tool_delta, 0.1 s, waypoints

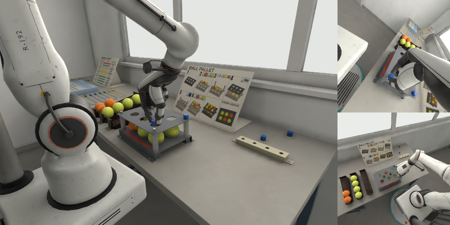R -64 274 635, 1 100 -1, -66 1 75, 5, tips 21 47 176, 22 85 177, 10 64 90, -14 61 79, -31 60 72. Base. Camera 436, -2 37 93, 100 4 0

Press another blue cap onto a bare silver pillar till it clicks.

R502502507499501499495t502515496i502485495m500499501r500500500l501500501 B500499500
